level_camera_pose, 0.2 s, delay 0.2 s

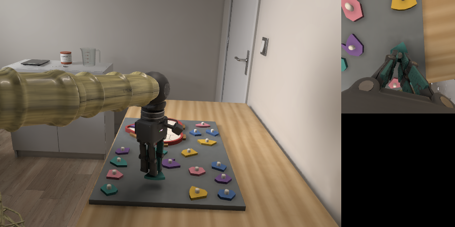R -37 433 774, 0 100 0, -50 0 -87, 12. Base. Camera 1310, 1 33 94, 100 -4 0
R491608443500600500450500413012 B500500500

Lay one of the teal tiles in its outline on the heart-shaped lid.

R492606464500600500414500448000
